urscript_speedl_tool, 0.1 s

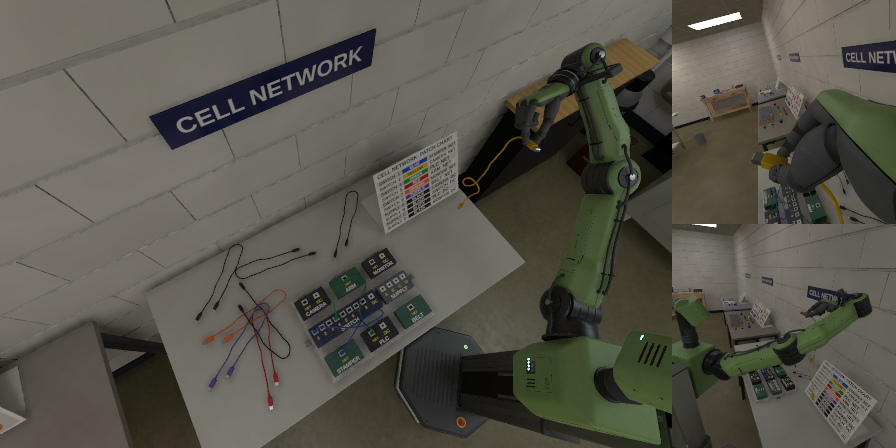R 470 582 493, -13 58 -80, -97 -25 -2, 2, tips 16 35 124, 16 59 126, 7 45 62, -10 43 56. Base. Camera 2116, 2 91 42, 100 -2 0

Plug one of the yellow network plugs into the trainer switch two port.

speedl(in_tool([0.000, 0.000, 0.000, 0.00, 0.00, 0.00]), a=5)
rq_move(255)
set_thumb([0.000, 0.000, 0.000])
set_index([0.000, 0.000, 0.000])
set_middle([0.000, 0.000, 0.000])
set_ring([0.000, 0.000, 0.000])
set_base([0.000, 0.000, 0.00])
